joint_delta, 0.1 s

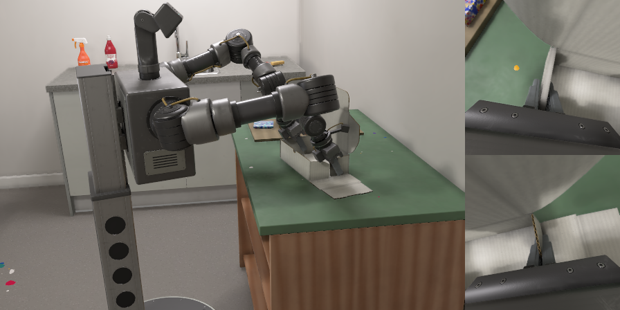R joints 102 19 -111 99 -65 -20 -12, 623 -141 20, 49 1 -87, 1 -100 -1, 3. L joints 110 5 -120 101 -65 -15 5, 599 84 36, 51 7 -86, 2 -100 -6, 14. Torso joints 644. Base. Camera -153 -1461 652, 28 89 -35, 95 -31 -4

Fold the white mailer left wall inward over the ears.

R483497489488517477486502 L493499495491503494495499 T499
